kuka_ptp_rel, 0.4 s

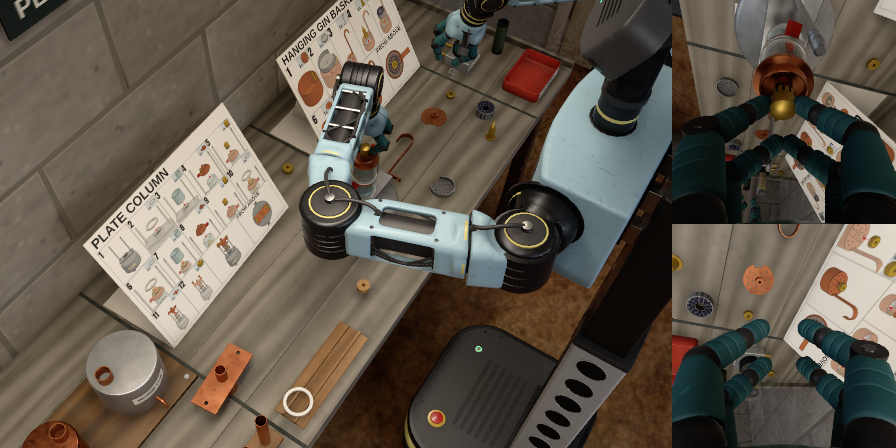R joints 55 79 -62 119 65 -76 17, 471 -351 241, 32 -9 -94, 87 41 26, 22, tips 19 -19 131, 19 19 131, -19 19 131, -19 -19 131. L joints 86 26 -90 97 87 -72 -95, 472 -8 261, 7 -27 -96, 97 25 0, 14, tips 18 14 131, 19 -16 131, -19 -6 128, -19 6 128. Torso joints 774. Base. Camera -19 843 1358, 32 -48 -82, -83 -56 0

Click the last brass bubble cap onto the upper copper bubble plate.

R: GRIP(21.8)
L: PTP_REL {A1 -0.21, A2 -0.12, A3 -0.07, A4 -0.27, A5 -0.16, A6 0.15, A7 -0.15}
L: GRIP(0.3)
L: SET_index({index_x 0.0, index_y 1.0, index_z 0.0})
